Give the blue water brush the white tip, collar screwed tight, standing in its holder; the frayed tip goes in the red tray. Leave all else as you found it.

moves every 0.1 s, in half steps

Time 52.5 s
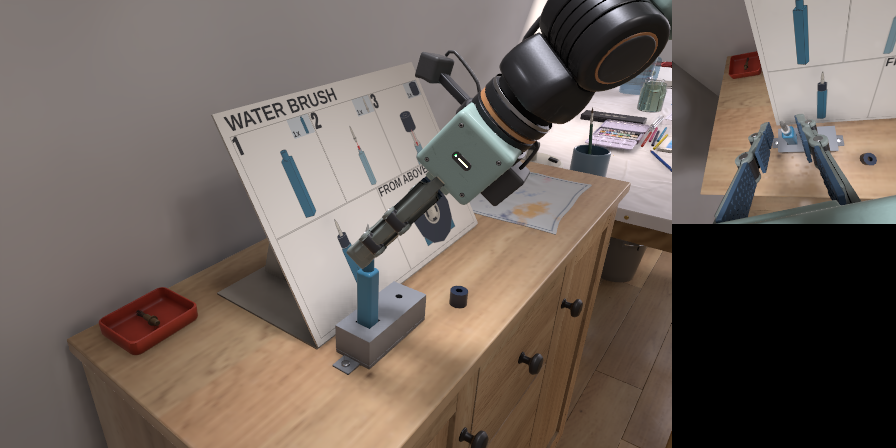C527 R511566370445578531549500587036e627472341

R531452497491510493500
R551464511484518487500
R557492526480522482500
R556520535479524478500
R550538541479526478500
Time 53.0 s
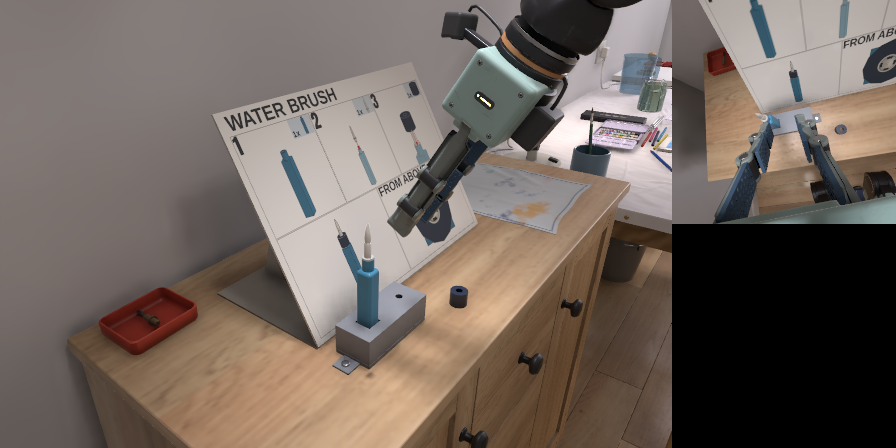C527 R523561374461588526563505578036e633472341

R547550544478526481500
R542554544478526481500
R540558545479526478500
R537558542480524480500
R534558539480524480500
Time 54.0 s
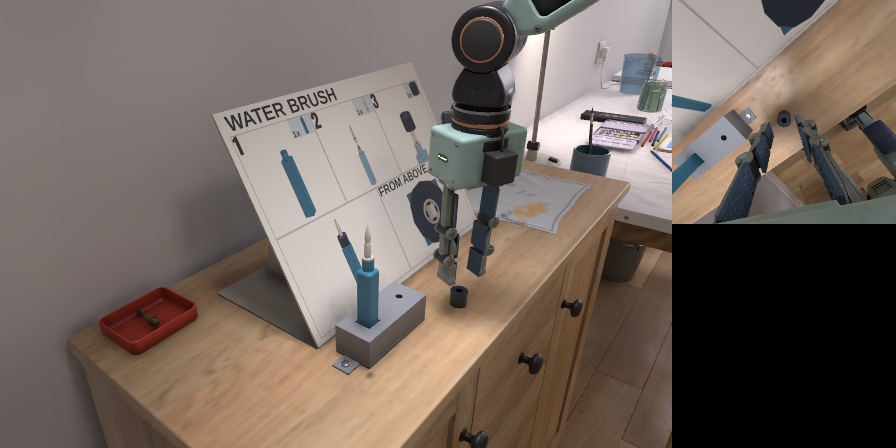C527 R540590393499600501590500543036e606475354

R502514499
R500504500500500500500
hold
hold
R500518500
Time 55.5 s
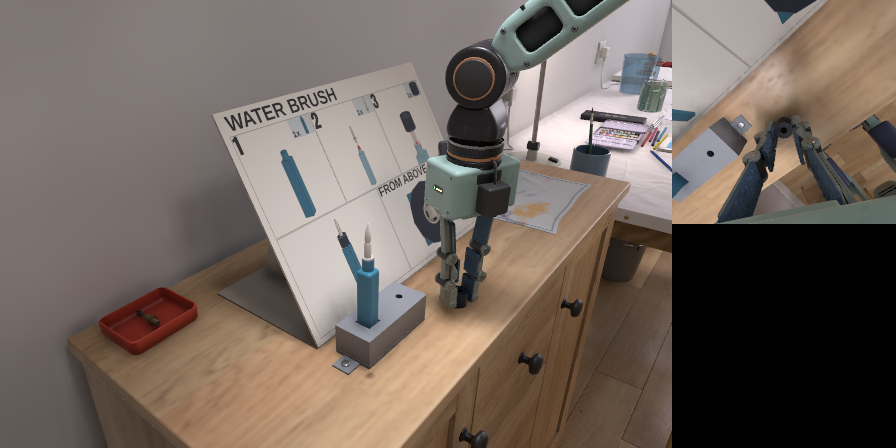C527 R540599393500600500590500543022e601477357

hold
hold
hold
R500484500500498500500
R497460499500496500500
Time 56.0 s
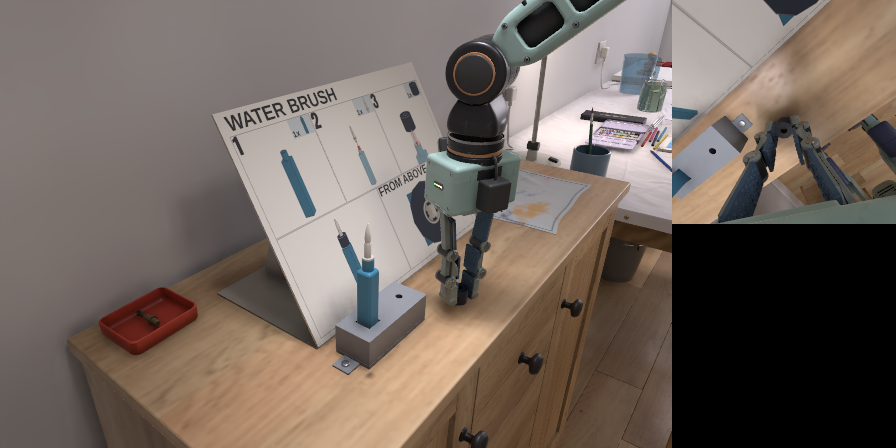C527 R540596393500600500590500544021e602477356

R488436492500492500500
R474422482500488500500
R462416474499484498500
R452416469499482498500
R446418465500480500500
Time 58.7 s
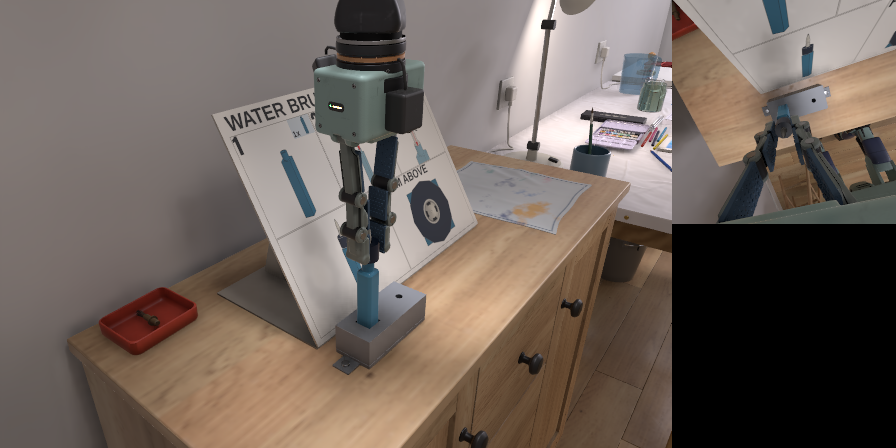C527 R508568371500600500568500573021e592480352

R500510500
R502512499
R502512499
R500500500
hold
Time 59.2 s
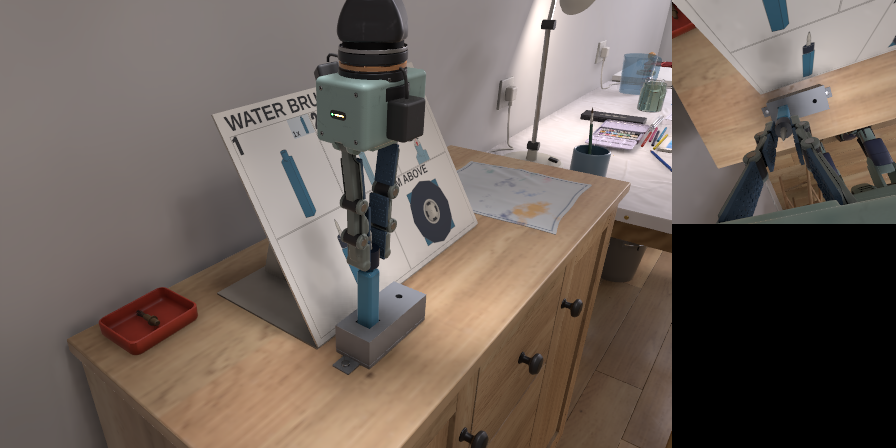C527 R508569371500600500568500573021e592480352

hold
hold
hold
hold
R500500500500544500500
R500500500498588501500
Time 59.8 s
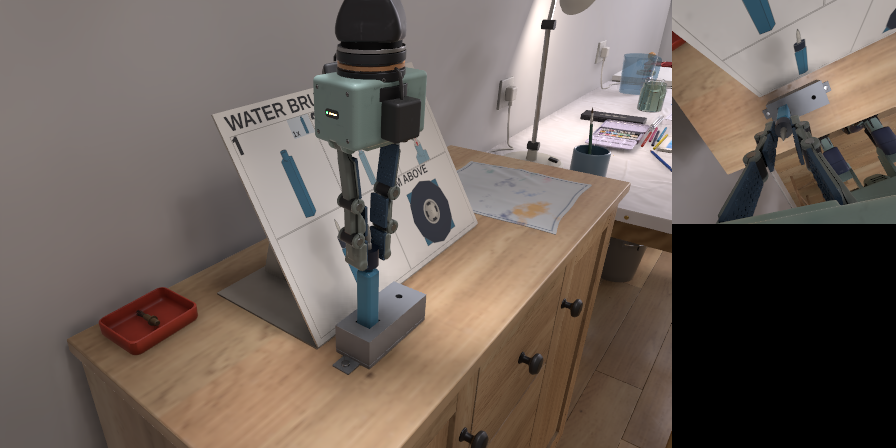C527 R508569371500600500583500556021e592480352

R500500500500606500500
R500500500500606500500
R500500500500608500500
R500500500498606501500
R500500500500606500500
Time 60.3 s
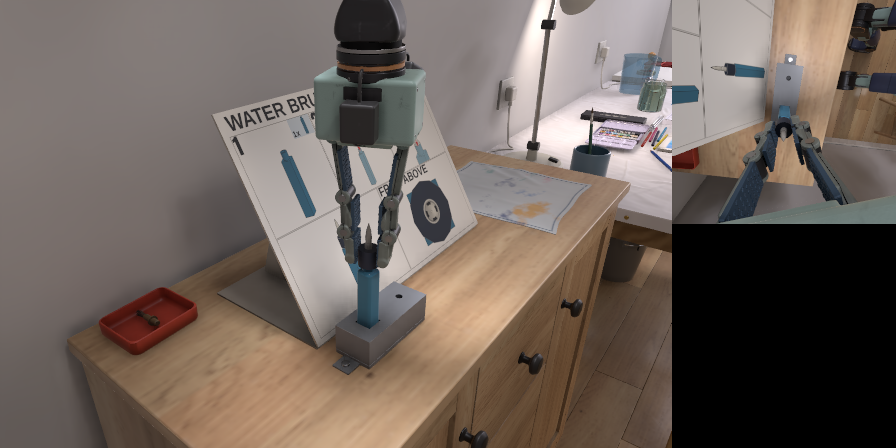C527 R508569371500600500592500461021e591480349

R500500500500606500500
R500500500501608502500
R500500500499608503500e497500482
R500500500499606503500
R500500500501608502500
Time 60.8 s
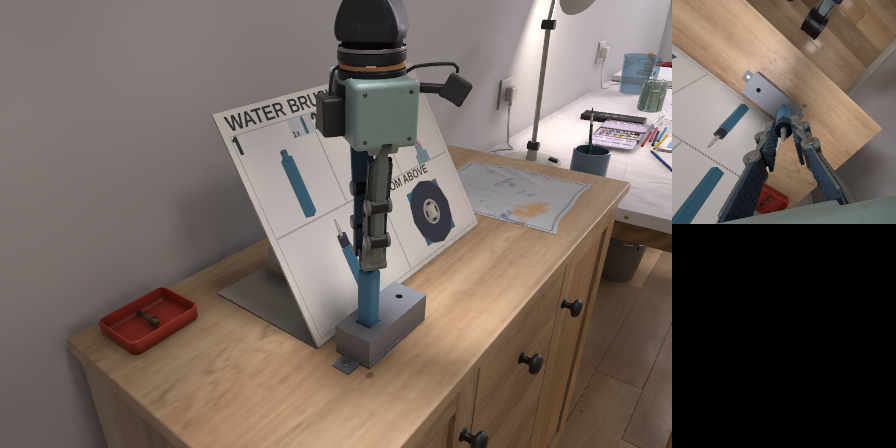C527 R508569371500600500516500401021e590480346

R500500500501606502500
R500500500499606503500
R498500501499606503500
R498500501501606502500
R498500501500608500500
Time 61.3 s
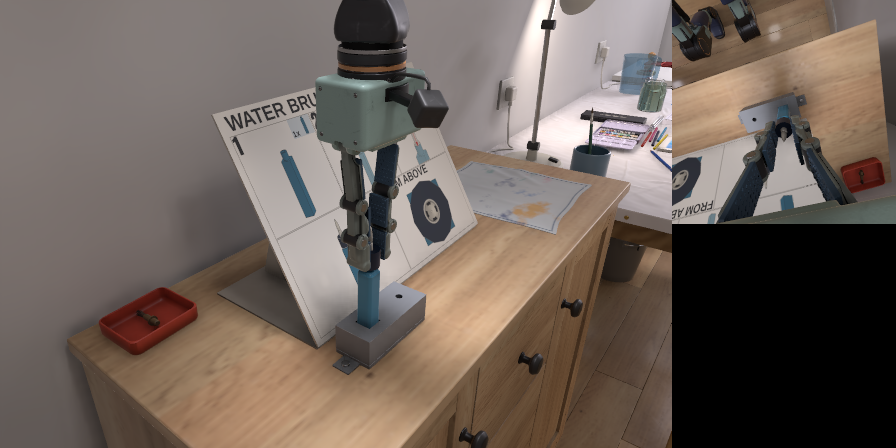C527 R508569371500600500425500433021e590481343

R501500502501606502500
R501500502501608502500e494502479
R500500500501608502500
R500500500500608500500
R501500502501606502500
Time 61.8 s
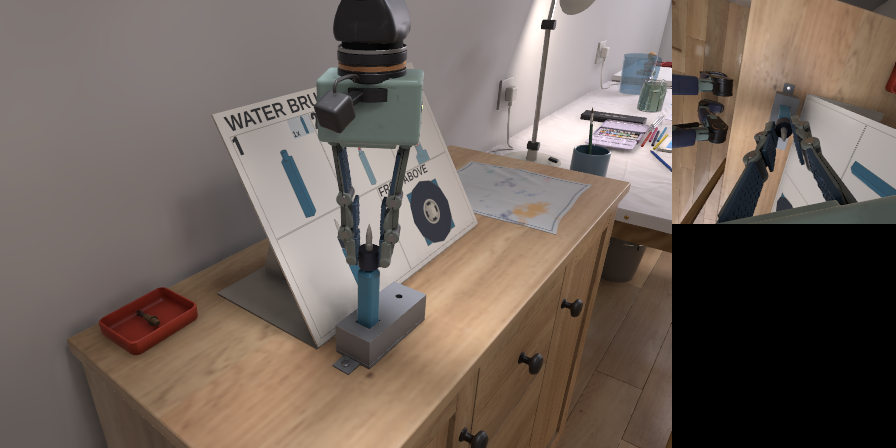C527 R508569371500600500404500527021e588481338

R500500500501608502500
R500500500500608500500
R498500501500606500500
R501500502500600500500e489510476
R501500502502564499500
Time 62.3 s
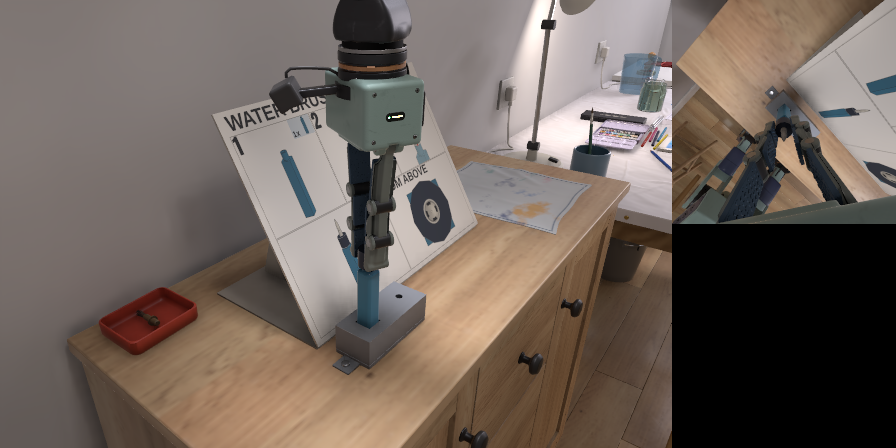C527 R508569371500600499466501594021e586483333

hold
hold
hold
R500500500500502500510
hold
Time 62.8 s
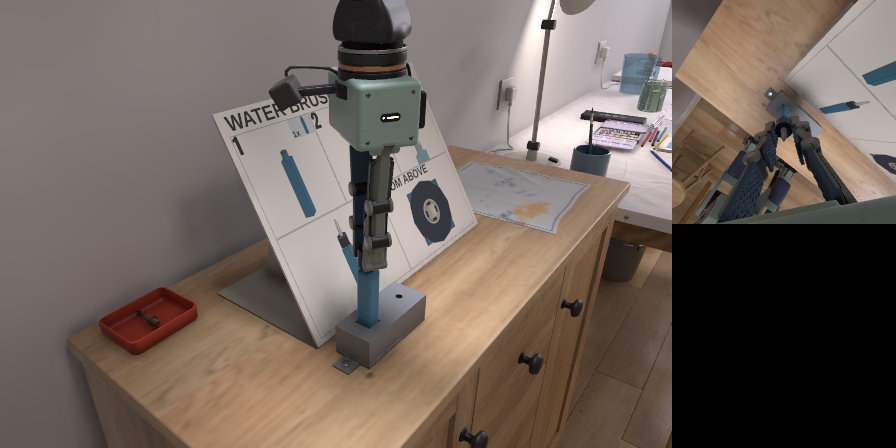C527 R508569371500600499471501596024e586483332

R500500500502500499500
hold
R500500500500474500500
R500500500500430500500
R500500500502400499500
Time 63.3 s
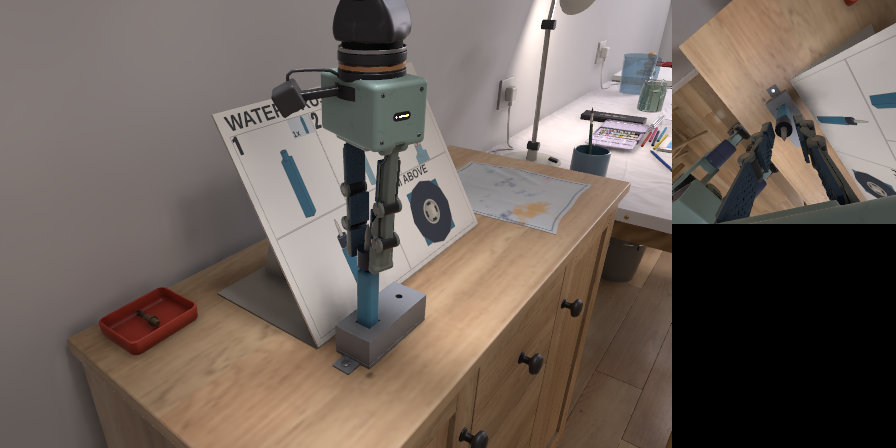C527 R508569371500600500440500580032e586483334

R500500500502392499500
R500500500500388500500
R500500500500390500500
R500500500499390498500
R500500500501390497500
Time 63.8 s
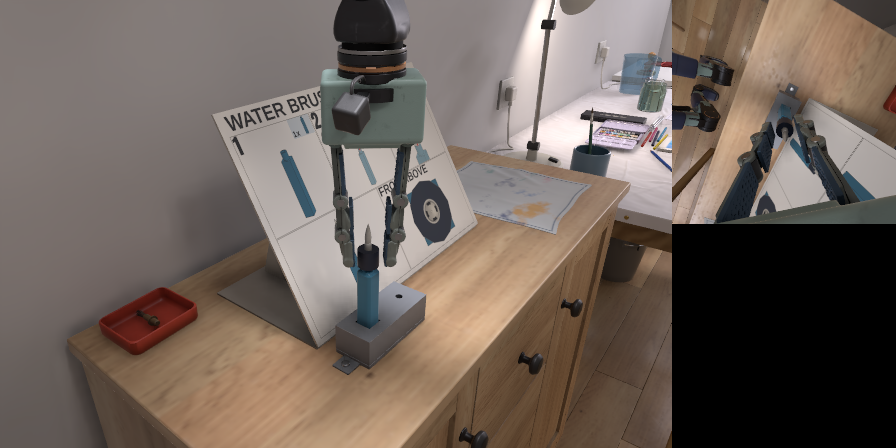C527 R508570371500600500401500489031e588481339

R500500500500388500500
R499500498500390500500
R500500500500390500500e503498507
R500500500500390500500
R500500500502388499500
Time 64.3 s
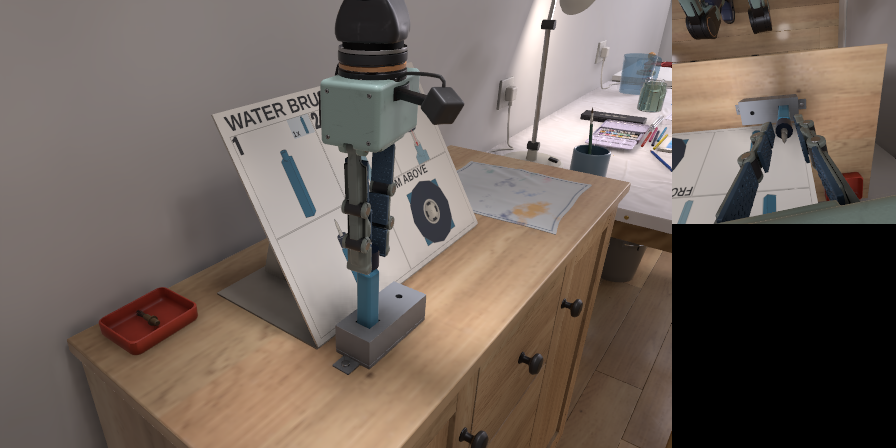C527 R508569371500600500459500409032e590481343

R500500500502388499500
R499500498501388497500
R500500500501390497500
R500500500500388500500
R500500500500390500500
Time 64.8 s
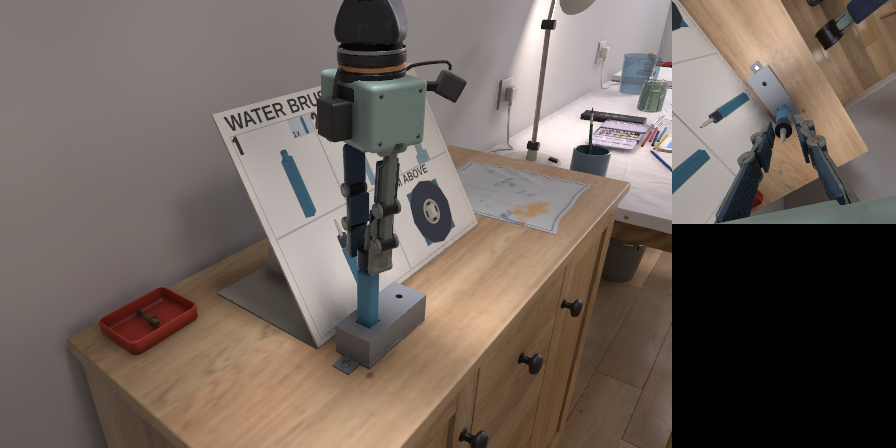C527 R508569371500600500559500419032e591480347

R500500500500388500500
R500500500500388500500
R501500502502390499500
R500500500502390499500
R499502498502388499500e500500504
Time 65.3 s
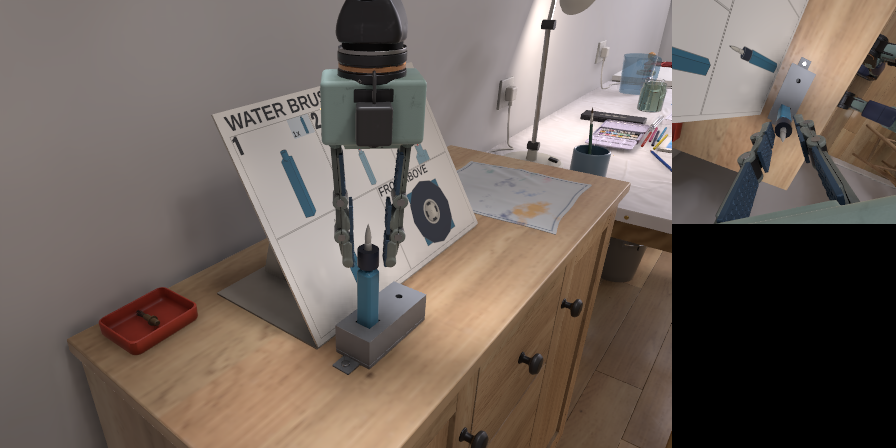C527 R508570371500600500599500510032e592480351

R500500500500390500500
R500500500500414500500
R501500502500458500500
R500500500500490500500
hold
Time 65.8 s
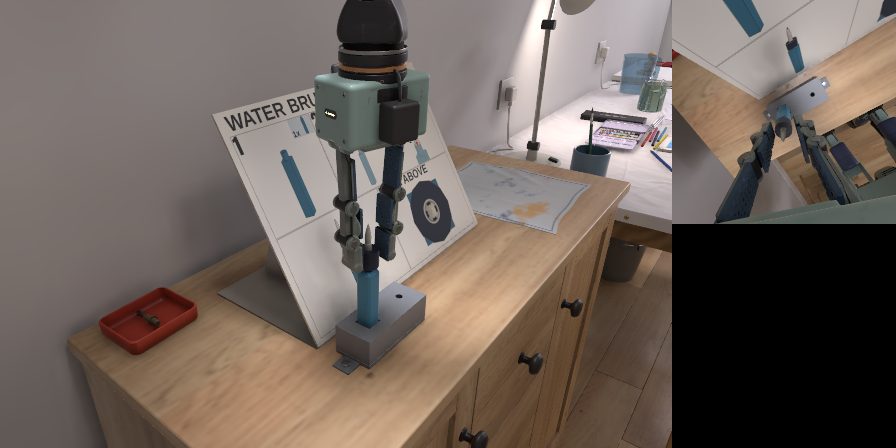C527 R508570371500600500582500557032e592480352

hold
R500500500500502500468
hold
hold
hold
hold
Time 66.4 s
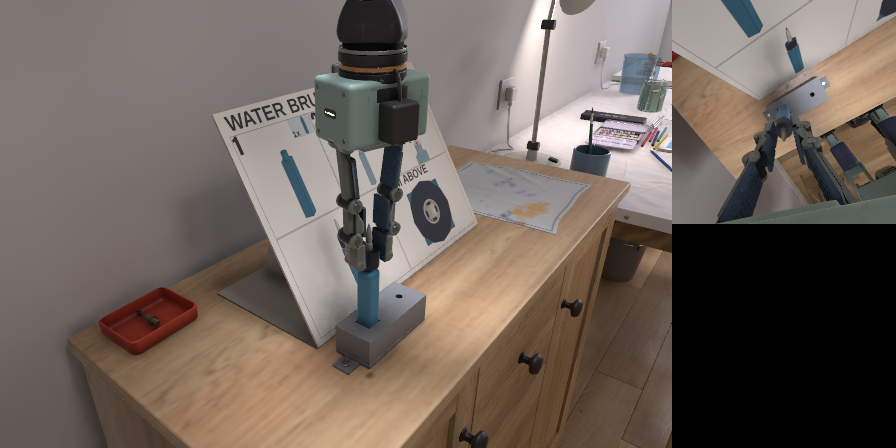C527 R508570371500600500583500556023e592480352

hold
R500500500500524500500
R500500500500568500500
R500500500500600500500
R500500500498610501500
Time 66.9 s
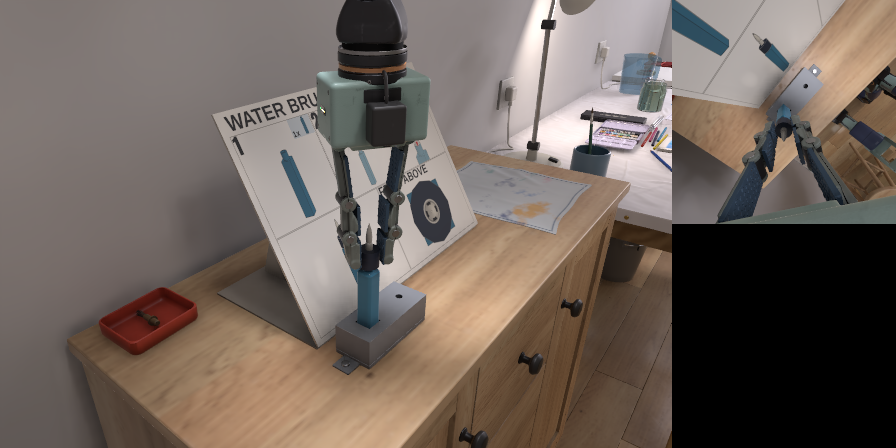C527 R508570371500600500599500516023e592480351

R500500500498612501500
R500500500500612500500
R500500500500612500500
R500500500500610500500
R500500500499610503500e496500482
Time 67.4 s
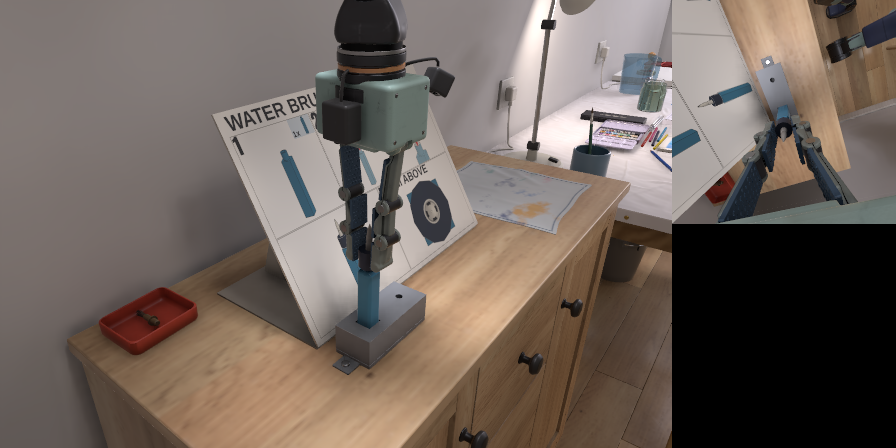C527 R508570371500600500563500423023e591480348

R500500500501612502500
R500500500500612500500
R500500500500610500500
R500500500501612502500
R500500500501610502500
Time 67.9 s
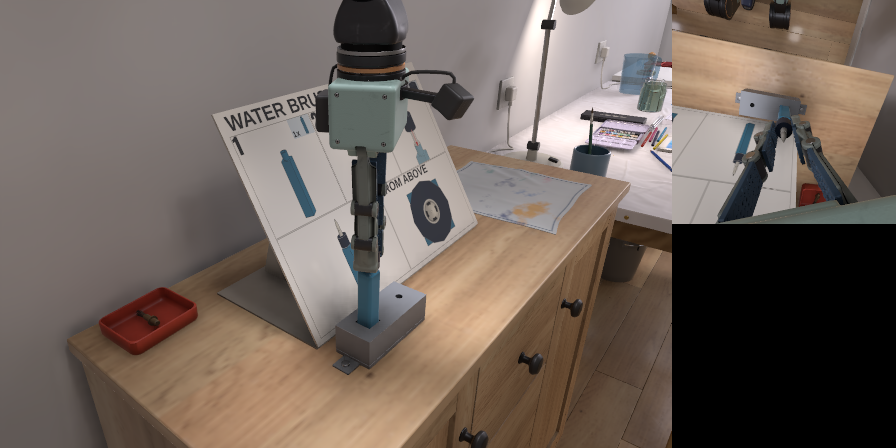C527 R508570371500600500465500406023e590480344

R501500502498612501500
R501500502498610501500
R500500500500612500500e494504479
R500500500502612499500
R500500500500612500500
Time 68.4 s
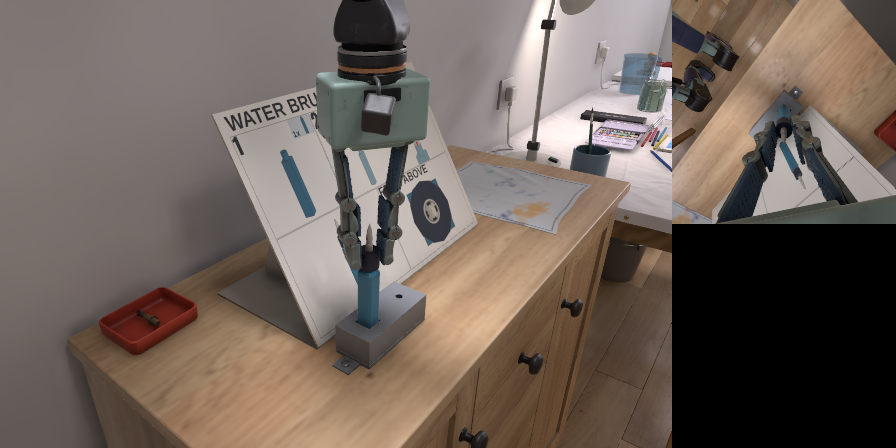C527 R508570371500600500401500483023e588481340

R501500502500612500500
R500500500500612500500
R500500500500612500500
R500500500500612500500
R500500500500610500500e490508474
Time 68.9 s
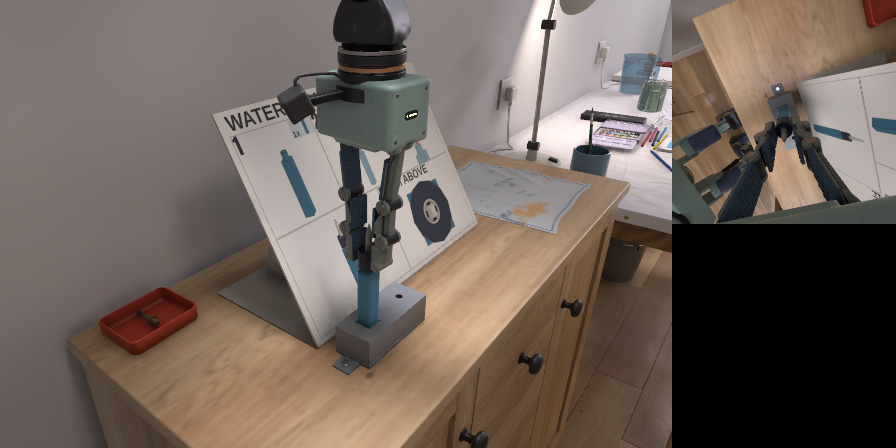C527 R508570371500600499436500577023e587482335

R500500500500586500500
R500500500502544499500
hold
hold
R500500500500498500510
